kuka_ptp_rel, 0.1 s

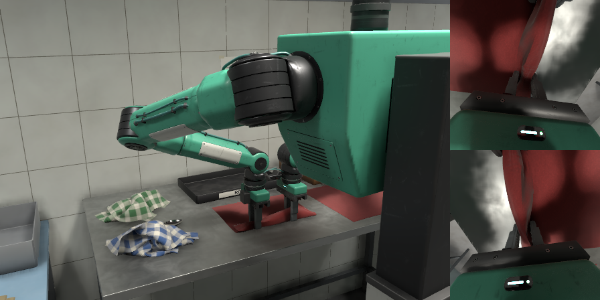R joints 63 33 -102 115 57 -77 4, 402 -96 14, -1 0 -100, 100 -10 -1, 23. L joints 73 21 -113 108 64 -68 -1, 420 34 14, 0 -1 -100, -99 10 0, 28. Torso joints 781. Base. Camera -508 642 567, 85 -46 -27, -48 -87 -3

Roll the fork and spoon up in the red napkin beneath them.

R: PTP_REL {A1 -0.04, A2 0.08, A3 -0.01, A4 0.08, A5 0.00, A6 0.04, A7 -0.01}
R: GRIP(20.0)
L: GRIP(24.7)
